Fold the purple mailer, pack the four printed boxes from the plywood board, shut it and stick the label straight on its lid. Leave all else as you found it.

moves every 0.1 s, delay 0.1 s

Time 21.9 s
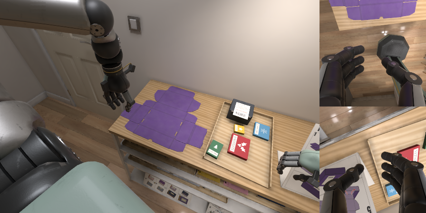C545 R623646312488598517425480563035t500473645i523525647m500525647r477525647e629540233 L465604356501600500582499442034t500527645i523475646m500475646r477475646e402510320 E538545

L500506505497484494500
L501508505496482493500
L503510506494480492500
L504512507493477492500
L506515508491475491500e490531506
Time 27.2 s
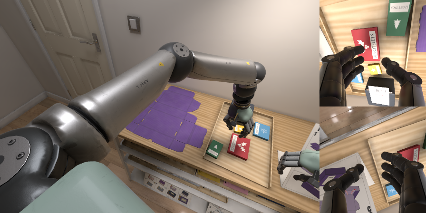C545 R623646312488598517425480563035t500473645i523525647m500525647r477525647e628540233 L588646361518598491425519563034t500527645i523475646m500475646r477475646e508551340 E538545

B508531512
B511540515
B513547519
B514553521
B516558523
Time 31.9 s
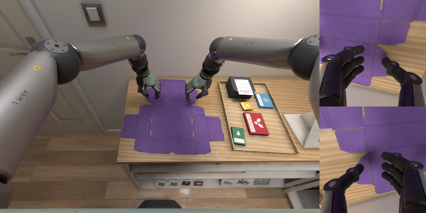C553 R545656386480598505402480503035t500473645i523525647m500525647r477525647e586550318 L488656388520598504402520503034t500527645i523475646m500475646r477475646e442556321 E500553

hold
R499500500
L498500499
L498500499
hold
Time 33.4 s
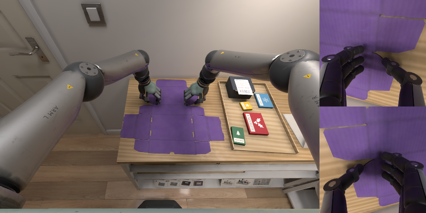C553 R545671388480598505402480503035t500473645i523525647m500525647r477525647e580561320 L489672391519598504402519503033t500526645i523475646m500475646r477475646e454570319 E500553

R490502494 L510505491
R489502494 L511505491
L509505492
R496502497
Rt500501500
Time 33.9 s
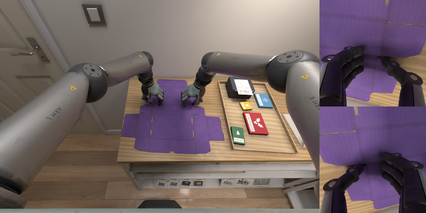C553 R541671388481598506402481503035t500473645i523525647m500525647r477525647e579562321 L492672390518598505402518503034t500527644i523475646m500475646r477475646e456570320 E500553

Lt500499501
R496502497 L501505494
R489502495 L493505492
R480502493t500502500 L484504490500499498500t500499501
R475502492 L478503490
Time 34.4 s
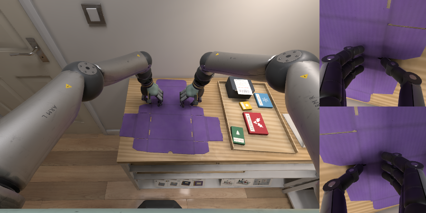C553 R538671387481598506402481503036t500472645i523525647m500525647r477525647e578562321 L490672389518598505402518503031t500524644i523475646m500475646r477475646e452569320 E500553

R472502491 L475502490
R473502492500499501500 L476501490t500505502
R474502492t500505499 L477501491
R475502492t500506499 L477501492t500506502
R477501492t500507499 L479501492e482496499
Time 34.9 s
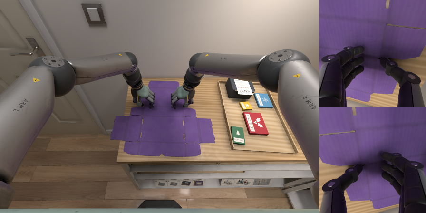C553 R527671384482598506402482502037t500471645i523525647m500525647r477525647e573562322 L479672385519598505402519503031t500524645i523475646m500475646r477475646e435566321 E500553

R487499495 L486499495t500506501
R500494498t500506499 L494495498t500506501
R508482499t500505499 L495483498t500505501
R511471495500500502500t500502500 L492472495500499498500t500501500
R518474485501501505500t500498501 L483474487501499495500t500498499
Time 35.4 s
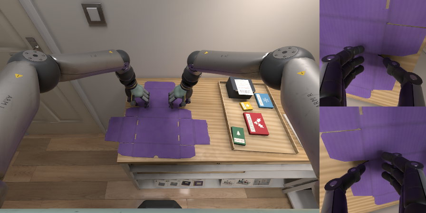C553 R524668382481598506402481502031t500476644i523525647m500525647r477525647e574560321 L473669383520598505402519503036t500529646i523475646m500475646r477475646e428562320 E500553

R525483476503502509500t500497501 L473482479503499492500
R532491469505502512500 L467490472504498488500
R535495464506502514500t500498500 L463495468504497485500
R537497461506503515500t500498500 L460497465504497484500t500499500e434506457
R537497462505503515500 L461497465505498485500
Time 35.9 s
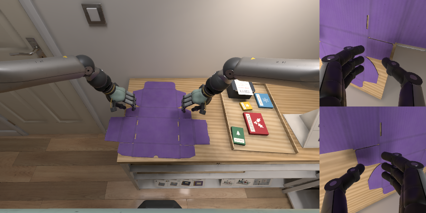C553 R538659369464593513407464503033t500475645i523525647m500525647r477525647e608556309 L459661372536593511407536501035t500527645i523475646m500475646r477475646e395559307 E500553

R537498463505503515500 L462498466505498485500
R538499462505503515500 L460499466505498484500
R538499462506503515500e538505441 L460499466505498484500
R535498466506502514500e528502448 L463499469504498486500
R522499478503501509500 L477499480502499491500
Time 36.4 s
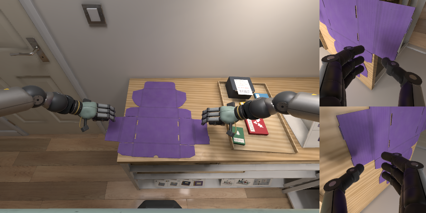C553 R561658348440575526422437503034t500473645i523525647m500525647r477525647e637561278 L436660352562575523422563502034t500527645i523475646m500475646r477475646e368562279 E500553

R507500493
L500501502500500500500
hold
hold
L500498497
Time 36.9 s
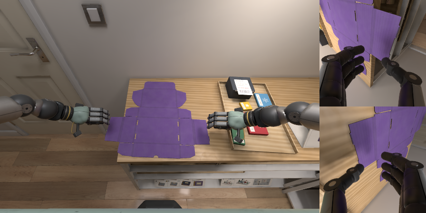C553 R564658345436572527426433502034t500473645i523525647m500525647r477525647e641561269 L432660349565572524426567502034t500527645i523475646m500475646r477475646e364563271 E500553

hold
L501499498
R499500499 L501499498
L501499498
hold
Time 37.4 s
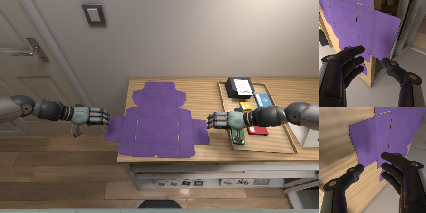C553 R564658345436572527426433502034t500473645i523525647m500525647r477525647e641561270 L433660348565572524426567502034t500527645i523475646m500475646r477475646e364563271 E500553

hold
R500501498 L500501499
R497510498 L500510499
R495518499500501500500 L500519499
R495520499 L500521500
R497518499 L500518500
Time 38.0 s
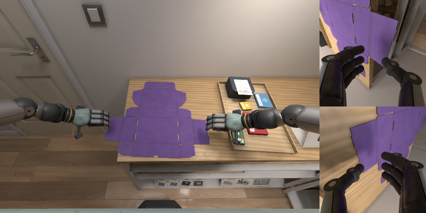C553 R563662345436572528426433503034t500473645i523525647m500525647r477525647e640563272 L433664348565572524426567502034t500527645i523475646m500475646r477475646e365565273 E500553

R500513498 L500513499
R500508498 L501509498
R500504499
L500501499
hold
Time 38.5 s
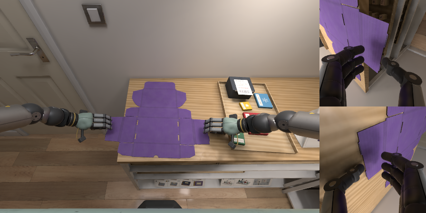C553 R562669344436572528426433503033t500474645i523525647m500525647r477525647e638566274 L433671348565572524426567502034t500527645i523475646m500475646r477475646e367568275 E500553

hold
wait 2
L500499500
Rt500498501 L500499501
hold
hold
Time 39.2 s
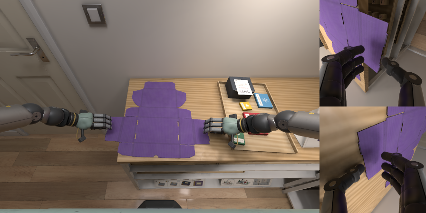C553 R562669344436572528426433503033t500474645i523525647m500525647r477525647e638566274 L433671349565572524425567502034t500527645i523475646m500475646r477475646e367568275 E500553

Rt500497501
Rt500497500
R500501499
R500503499t500497500
R500503499
Rt500495501
hold
Rt500494502
Rt500493502
R498501499 L502499500
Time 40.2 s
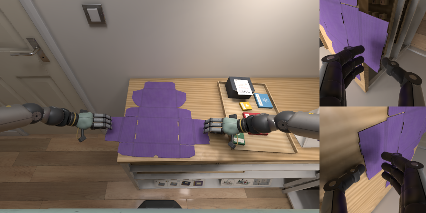C553 R562670344436572528426433503032t500475644i523525647m500525647r477525647e638566275 L433671349565572524426567502034t500527645i523475646m500475646r477475646e367568276 E500553

R494499499t500493502 L506499499
R491498499t500493502 L508500499
R490499499t500493502 L509500499
R491499499 L508498499
R492499499 L506496498
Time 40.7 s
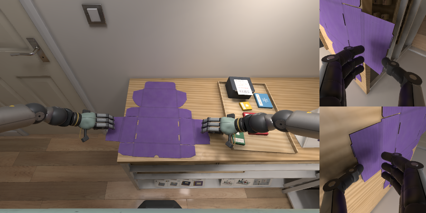C553 R559669345437572528425433503036t500472645i523525647m500525647r477525647e638566275 L436671349565572524425567502035t500528645i523475646m500475646r477475646e368569276 E500553

R493497499t500497501 L505493499
R493494499t500499501 L505490499t500496499
R493490499t500502500 L506487499t500495499
R493486499t500505500 L507484499t500493499e499492501
R491483499t500509499 L509482499
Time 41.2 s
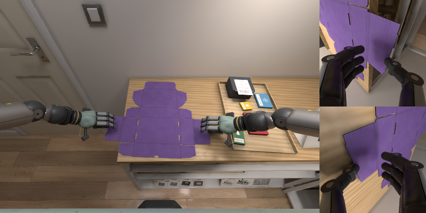C553 R558665344437573528425434503044t500463647i523525647m500525647r477525647e638565275 L437667348564573524425566502039t500532646i523475646m500475646r477475646e367567275 E500553

R488482499t500512498e500494502 L512481498t500490498
R484481500t500515498e499494504 L515482497500501498500
R481483500t500517497e498494506 L517484498t500489498
R482488500t500518497e497498507 L515490498t500489498
R487495500t500517497 L510496498
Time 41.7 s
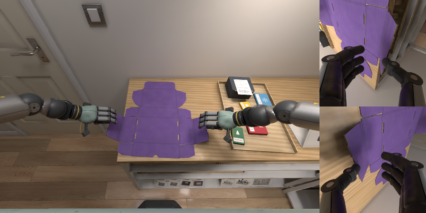C553 R553656345438573529424435503040t500468646i523525647m500525647r477525647e638561275 L442657349564572525425566502033t500526644i523475646m500475646r477475646e365563275 E500553

R497504499t500513497 L499505498
R510511498 L488511499
R517515498t500504499 L482516499t500501501
R518518498t500501500 L482519499t500503502
R515519498t500498501 L485521499t500505502
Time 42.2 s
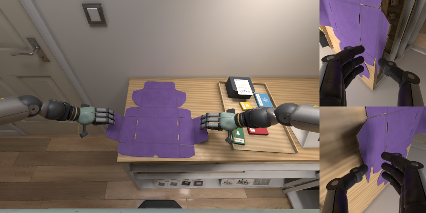C553 R557661345437572528426433503026t500482643i523525647m500525647r477525647e639562274 L438662349565572524425567502027t500520643i523475646m500475646r477475646e366564274 E500553

R509519498t500496501 L491520500t500505502
R505514499t500493502 L495515500t500505501
R502506499t500493502
L499500499
hold
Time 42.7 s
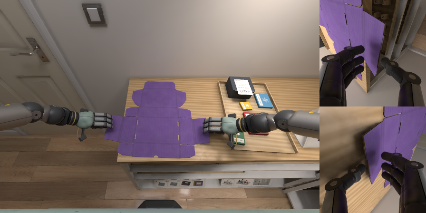C553 R561668344436572528426433503032t500476645i523525647m500525647r477525647e638565274 L434669349566572524426567503033t500526645i523475646m500475646r477475646e367567275 E500553

Rt500498500
hold
hold
R500500501
hold
R500499500
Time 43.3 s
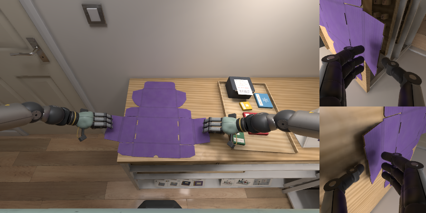C553 R561668344436572528426433503034t500473645i523525647m500525647r477525647e638566275 L434669349565572524426567503034t500527645i523475646m500475646r477475646e367567275 E500553

hold
hold
R497501502t500502500i500498500m500498500r500498500 L503500502t500498500i500501500m500501500r500501500
R494502506t500505500i500495500m500495500r500495500 L507501505t500494500i500505500m500505500r500505500
R493502510i500495500m500495500r500495500 L508501509
R494501512t500505500i500495500m500495500r500495500 L507501511t500494500i500505500m500505500r500505500
